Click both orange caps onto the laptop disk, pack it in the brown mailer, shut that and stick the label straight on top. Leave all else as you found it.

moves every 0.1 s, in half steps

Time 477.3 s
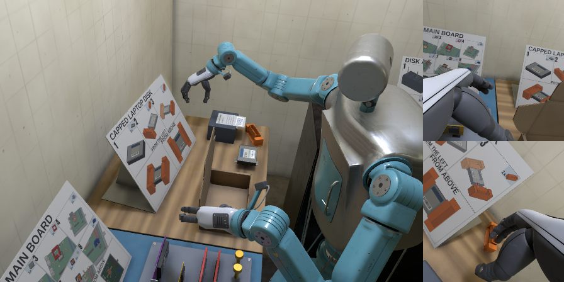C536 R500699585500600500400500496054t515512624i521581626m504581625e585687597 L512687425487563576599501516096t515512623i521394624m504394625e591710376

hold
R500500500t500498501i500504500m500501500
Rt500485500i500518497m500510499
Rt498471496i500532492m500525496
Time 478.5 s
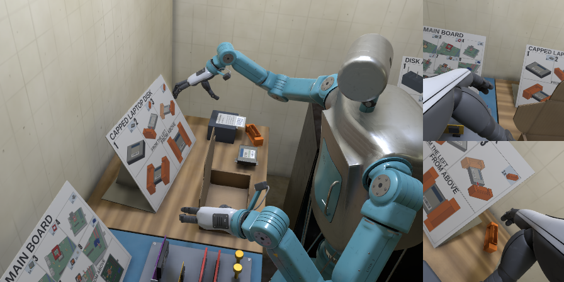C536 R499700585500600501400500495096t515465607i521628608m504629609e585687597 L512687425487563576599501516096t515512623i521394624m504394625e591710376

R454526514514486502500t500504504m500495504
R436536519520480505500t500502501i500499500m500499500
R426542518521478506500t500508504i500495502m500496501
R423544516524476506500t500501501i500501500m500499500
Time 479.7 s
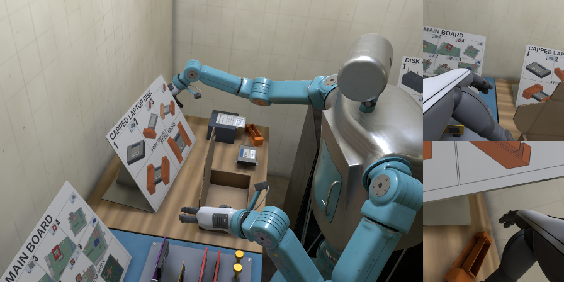C536 R467717591488594531407501462096t515470612i521624613m504624613e563684581 L512687425487563576599501516096t515512623i521394624m504394625e591710376

hold
R500504500i500499501
R500522503t500504503i500495504m500495504
R502542507
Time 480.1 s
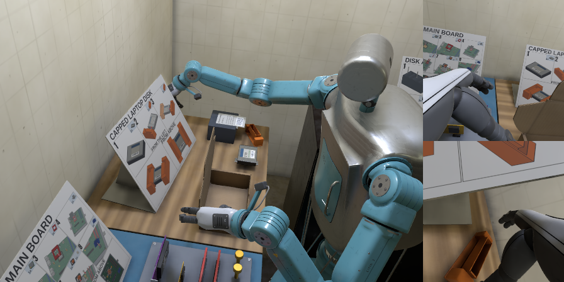C536 R467719591488594532407501462096t515470612i521622614m504623614e564684581 L512687425487563576599501516096t515512623i521394624m504394625e591710376

R499552510i500494504m500495504
R497552509t500502501i500494504m500495503
R497538506t500502501i500494504m500495504
R499522504t500502501i500495503m500495503
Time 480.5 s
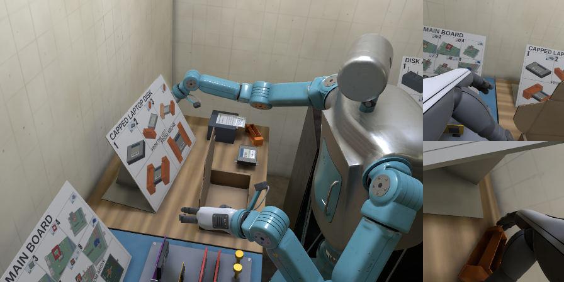C536 R466729593488594531407501462096t515474615i521615619m504617619e564687579 L512687425487563576599501516096t515512623i521394624m504394625e591710376

Rt500503502i500494503m500495503
Rt500504502i500494503m500495503
Rt500505503i500498501m500495503
Rt500499500i500501500m500495503
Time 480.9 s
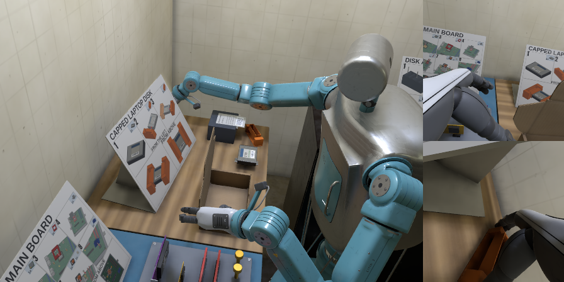C536 R466730593488594531407500462096t515478617i521610622m504611623e564687579 L512687425487563576599501516096t515512623i521394624m504394625e591710376

R500502500i500502499m500495502
Rm500495501
Rm500495501
Rm500495501
Rt500504501i500497501m500499500
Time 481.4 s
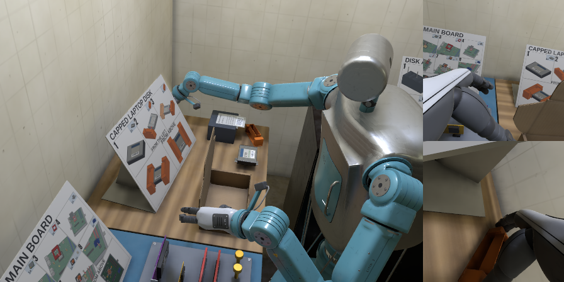C536 R466730593488594532407501462096t515476617i521612621m504604625e564687579 L512687425487563576599501516096t515512623i521394624m504394625e591710376

Rt500509503i500494502m500497500
Rt500514505i500490503m500495500
Rt500513505i500490503m500493501
Rt500510503m500491501
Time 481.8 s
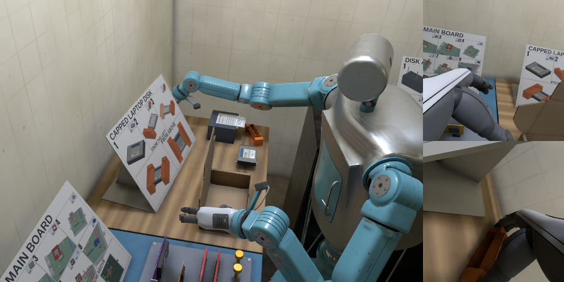C536 R466730593488594532407501462096t515482620i522608622m504605625e564687579 L512687425487563576599501516096t515512623i521394624m504394625e591710376

hold
hold
Rt499507502m501489501
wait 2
R500486500
R504468501
